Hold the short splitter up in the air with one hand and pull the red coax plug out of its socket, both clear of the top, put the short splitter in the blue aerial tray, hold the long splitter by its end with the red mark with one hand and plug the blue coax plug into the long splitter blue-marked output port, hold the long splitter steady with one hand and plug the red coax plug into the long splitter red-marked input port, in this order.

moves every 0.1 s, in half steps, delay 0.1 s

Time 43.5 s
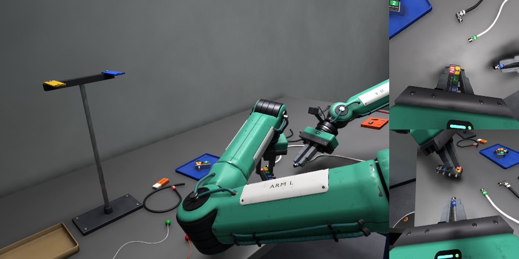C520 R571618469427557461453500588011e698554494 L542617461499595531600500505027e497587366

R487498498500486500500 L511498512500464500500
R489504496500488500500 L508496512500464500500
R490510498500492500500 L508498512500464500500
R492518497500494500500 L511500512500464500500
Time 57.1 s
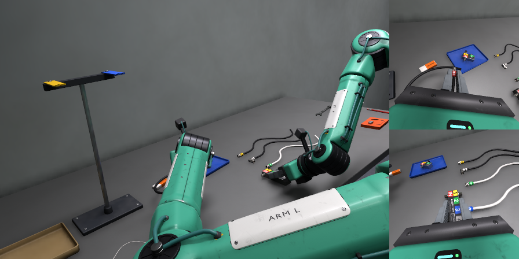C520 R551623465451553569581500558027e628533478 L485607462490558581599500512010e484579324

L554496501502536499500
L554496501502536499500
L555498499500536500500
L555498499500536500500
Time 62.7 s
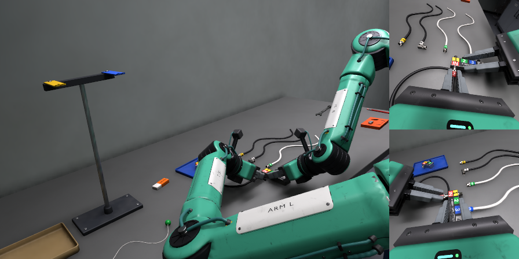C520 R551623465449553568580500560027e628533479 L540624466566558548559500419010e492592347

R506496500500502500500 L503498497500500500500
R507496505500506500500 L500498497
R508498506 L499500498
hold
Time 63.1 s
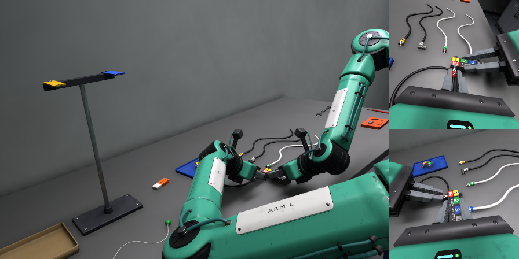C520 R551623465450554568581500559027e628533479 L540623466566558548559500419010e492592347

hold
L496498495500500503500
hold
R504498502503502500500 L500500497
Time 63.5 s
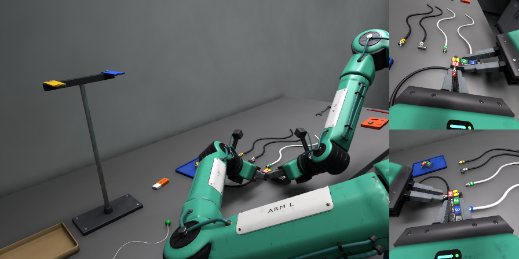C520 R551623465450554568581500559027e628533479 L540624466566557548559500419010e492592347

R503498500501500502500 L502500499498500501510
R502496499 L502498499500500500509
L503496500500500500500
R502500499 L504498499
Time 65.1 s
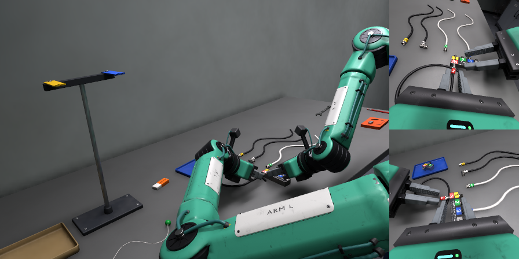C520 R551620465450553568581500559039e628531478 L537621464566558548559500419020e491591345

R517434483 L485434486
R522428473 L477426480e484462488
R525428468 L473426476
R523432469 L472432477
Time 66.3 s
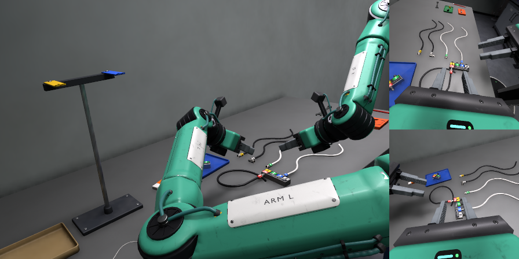C520 R558595456450553568581500559040e635512476 L528596457566558548559500419040e485579339

L503498500
hold
hold
hold
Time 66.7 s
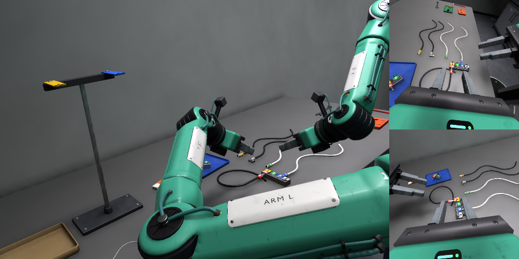C520 R558595455450553568581500559040e635512476 L528596457566558548559500419040e485579339

done
